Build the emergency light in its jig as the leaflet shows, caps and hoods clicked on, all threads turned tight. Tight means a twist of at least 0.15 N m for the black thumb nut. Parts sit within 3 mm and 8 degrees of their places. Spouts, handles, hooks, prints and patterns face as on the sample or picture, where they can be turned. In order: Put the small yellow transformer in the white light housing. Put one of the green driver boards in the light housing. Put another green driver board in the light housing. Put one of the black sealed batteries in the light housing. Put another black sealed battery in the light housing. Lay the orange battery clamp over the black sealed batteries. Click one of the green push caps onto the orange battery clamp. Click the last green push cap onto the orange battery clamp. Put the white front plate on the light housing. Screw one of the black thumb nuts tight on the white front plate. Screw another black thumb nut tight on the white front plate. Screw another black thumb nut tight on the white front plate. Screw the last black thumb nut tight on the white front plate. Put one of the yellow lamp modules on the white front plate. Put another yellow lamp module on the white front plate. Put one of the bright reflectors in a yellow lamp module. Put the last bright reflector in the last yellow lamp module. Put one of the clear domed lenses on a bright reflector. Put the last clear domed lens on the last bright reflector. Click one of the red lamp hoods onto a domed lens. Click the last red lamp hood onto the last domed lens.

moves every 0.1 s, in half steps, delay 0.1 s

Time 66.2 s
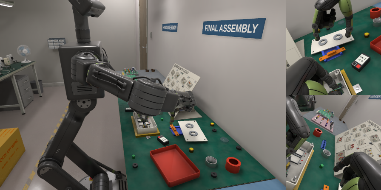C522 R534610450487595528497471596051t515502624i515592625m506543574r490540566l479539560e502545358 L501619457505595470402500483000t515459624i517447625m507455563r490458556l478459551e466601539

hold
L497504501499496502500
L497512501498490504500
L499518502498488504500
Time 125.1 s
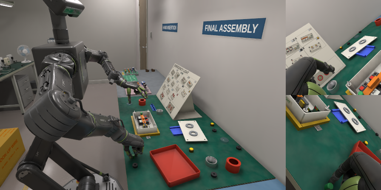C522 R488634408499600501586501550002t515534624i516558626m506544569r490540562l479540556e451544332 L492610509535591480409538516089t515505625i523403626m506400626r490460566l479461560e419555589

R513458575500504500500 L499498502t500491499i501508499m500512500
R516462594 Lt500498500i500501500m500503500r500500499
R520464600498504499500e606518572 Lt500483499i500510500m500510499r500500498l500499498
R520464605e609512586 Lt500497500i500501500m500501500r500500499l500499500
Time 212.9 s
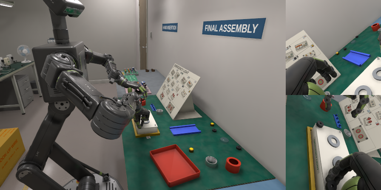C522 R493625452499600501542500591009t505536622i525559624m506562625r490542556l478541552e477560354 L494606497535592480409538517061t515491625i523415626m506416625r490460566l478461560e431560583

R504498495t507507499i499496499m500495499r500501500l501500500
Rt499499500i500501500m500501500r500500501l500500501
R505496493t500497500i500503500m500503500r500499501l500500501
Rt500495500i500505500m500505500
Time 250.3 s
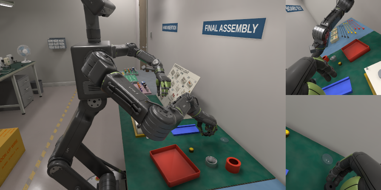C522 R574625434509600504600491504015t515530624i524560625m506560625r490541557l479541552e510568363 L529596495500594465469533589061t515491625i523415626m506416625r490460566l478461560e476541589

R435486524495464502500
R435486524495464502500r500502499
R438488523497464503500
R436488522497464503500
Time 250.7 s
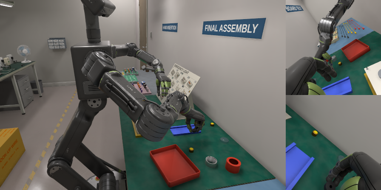C522 R561623439506600503595493531015t515530624i524560625m506560625r490543556l478541551e507565358 L529596495500594465469533589061t515491625i523415626m506416625r490460566l478461560e476541589

R436488522497464503500
R435488524498462504500
R437486525499464502500
R435486524497464501500e499484491
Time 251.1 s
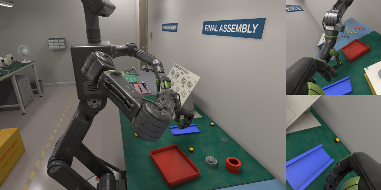C522 R547620444504600503583495556015t515530624i524560625m506560625r490543556l478541551e505563355 L529596495500594465469533589061t515491625i523415626m506416625r490460566l478461560e476541589

R436488522497464503500
R436488522497464503500
R435488524498464504500
R435488524498462504500
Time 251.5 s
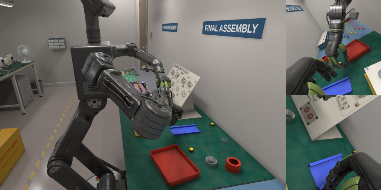C522 R533618449502600501565498576015t515530624i524560625m506560625r490543556l478541551e505560354 L529596495500594465469533589061t515491625i523415626m506416625r490460566l478461560e476541589

R435488524498464504500
R438492523498466504500
R443494521499468502500
R453498517499474502500
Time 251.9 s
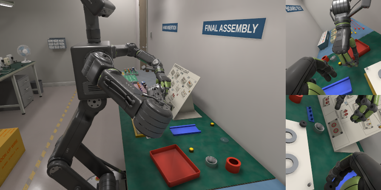C522 R520616454500600501543499590015t515530624i524560625m506560625r490543556l478541551e507560355 L529596495500594465469533589061t515491625i523415626m506416625r490460566l478461560e476541589

R467504512499480502500
R482504505
hold
hold
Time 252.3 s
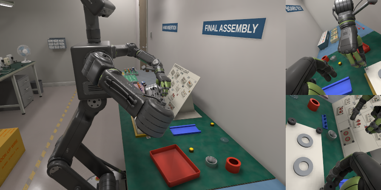C522 R515617455499600500534500594015t515530624i524560625m506560625r490543556l478541551e507560356 L529596495500594465469533589061t515491625i523415626m506416625r490460566l478461560e476541589

hold
R498500499505498504500
R498502499508498506500
R500506500510500507500
R500508500511502509500
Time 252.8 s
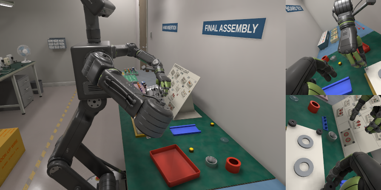C522 R515617455496600504534497594015t515530624i524560625m506560625r490543556l478541551e506560354 L529596495500594465469533589061t515491625i523415626m506416625r490460566l478461560e476541589

R500510500510500507500
R498512499508500506500
R498514499
R498514499502502501500
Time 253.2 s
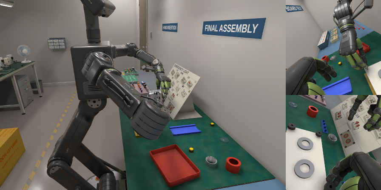C522 R515620456491599511535493594015t515530624i524560625m506560625r490543556l478541551e504560353 L529596495500594465469533589061t515491625i523415626m506416625r490460566l478461560e476541589

R496510500500514500500
R496504498500530500500e489516500
R497500501500536500500
R499500502501538498500
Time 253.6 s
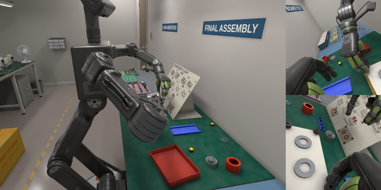C522 R515622455492599512548493588015t515530624i524560625m506560625r490543556l478541551e502564353 L529596495500594465469533589061t515491625i523415626m506416625r490460566l478461560e476541589

R500500500499538497500
R501498498500538500500
R501498498500538500500
R499500497500538500500
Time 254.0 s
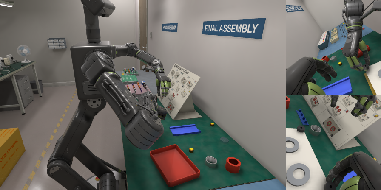C522 R516622455496599514570493571015t515530624i524560625m506560625r490543556l478541551e499571355 L529596495500594465469533589061t515491625i523415626m506416625r490460566l478461560e476541589

R496500498498536499500 L498498499
R496502500498536499500
R497504501501538498500
R498504499501536498500
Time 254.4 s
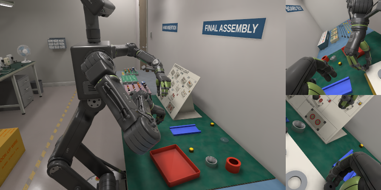C522 R515623455500599514587493549014t515530624i524560625m506559625r490543556l478541551e498580360 L529596495500594465469533589061t515491625i523415626m506416625r490460566l478461560e476541589

R498502499498522499500
hold
R500502500500500500500
hold
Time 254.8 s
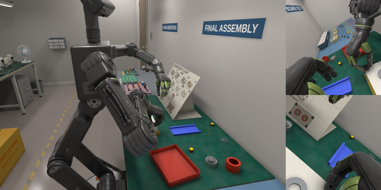C522 R515623456502599514593493537014t515530624i524560625m506559625r490543556l478541551e497583363 L529596495500594465469534589061t515491625i523415626m506416625r490460566l478461560e476541589

hold
Rt500511497i499495498m500496498
R502500501t500504499i500498499m500499499
R504500502t500499500i500501500m500501500
R504498502498498499500t500497500i500504500m500503500
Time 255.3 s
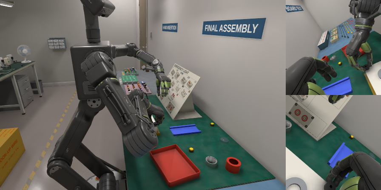C522 R516623456502599514593493536016t514529624i524560625m506559625r490543556l478541551e498583363 L529596495500594465469533589061t515491625i523415626m506416625r490460566l478461560e476541589

R504496502494492498500t500496500i500506500m500505500
R503498503489486495500t501491499i500512500m500513500r500498504l500500503e518492508
R502498505488484493500t501492499l500499503
R501498507488482493500t500493499r500498507l501498506
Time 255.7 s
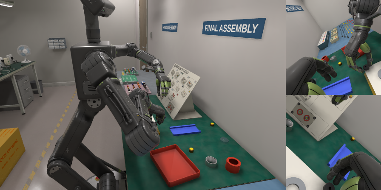C522 R517623456504600509590493543032t515522624i524569625m506568625r490542558l478541552e501582365 L529596495500594465469533589061t515491625i523415626m506416625r490460566l478461560e476541589

R499498522493476497500t500500501i500502500r500499504l500499504
R501498538496470498500t500503500r500500504l500500503
R513498540500468500500r500500502l500500502
R528498532502468501500t501506500m501500501r500500502
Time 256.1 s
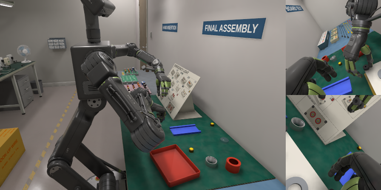C522 R517623461505600504580493560042t514516624i524573625m506573625r490541563l478540557e505581368 L529596495500594465469533589061t515491625i523415626m506416625r490460566l478461560e476541589

R537498505501468498500t500508500r500500502
R536498476501468498500t497508500l501500501
R511498459500468500500t494504500m500499500r500499501
R482500455502466501500t494500500e480448446
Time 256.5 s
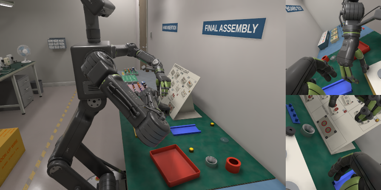C522 R524623462504600506564493577033t517525624i524573625m507573626r490541565l479540559e506572361 L529596495500594465469534589061t515491625i523415626m506416625r490460566l478461560e476541589

R460498472502466501500t498497500e484460461
R453498493500468500500t500496500e496476483
R458498517500468500500t502495500
R468498534502468501500t504496500
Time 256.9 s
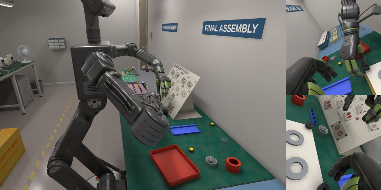C522 R516623457503600507543493590035t511523624i524573625m506572626r490540566l479540559e505566357 L529595495500594465469533589061t515491625i523415626m506416625r490460566l478461560e476541589

R487498545502468501500t505499500
R504498545500468500500t505503500
R527500529500468500500t503507500
R540498504500466500500t499509500
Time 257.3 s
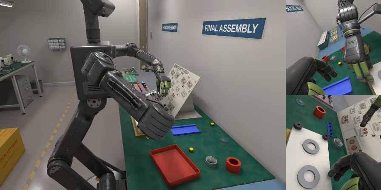C522 R514623465500600508520492598043t520515625i524573625m506572626r490540566l479540559e513564363 L529596495500594465469533589061t515491625i523415626m506416625r490460566l478461560e476541589

R534498476499466497500t494507500
R516500457501468498500t491501500
R488502451500468500500t492495501
R466500462500468500500t496491501
